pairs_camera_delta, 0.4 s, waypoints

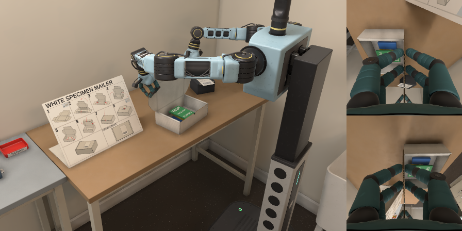R 82 -234 1864, -20 93 30, 78 34 -53, 0, tips 19 -9 129, 19 7 128, -19 7 128, -19 -9 128. L -108 -112 1664, 18 68 71, -78 -35 53, 2, tips 19 10 130, 19 -8 129, -19 -8 129, -19 9 129. Base. Camera 991, 1 -85 -53

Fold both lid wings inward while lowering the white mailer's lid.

R: position x=+2 y=+1 z=-2 rotation rx=+0.0 ry=+2.7 rz=+2.3 grip=-1 thumb thumb_x=+0 thumb_y=+20 thumb_z=-11 index index_x=+0 index_y=-29 index_z=-19 middle middle_x=+0 middle_y=-30 middle_z=-21 ring ring_x=+0 ring_y=+31 ring_z=-21 | L: position x=+3 y=+1 z=-1 rotation rx=+0.1 ry=-2.9 rz=-1.9 grip=-2 thumb thumb_x=+0 thumb_y=-22 thumb_z=-13 index index_x=+0 index_y=+31 index_z=-22 middle middle_x=+0 middle_y=+32 middle_z=-23 ring ring_x=+0 ring_y=-33 ring_z=-22 | base forward=+0 left=+0 turn_left=+0.0
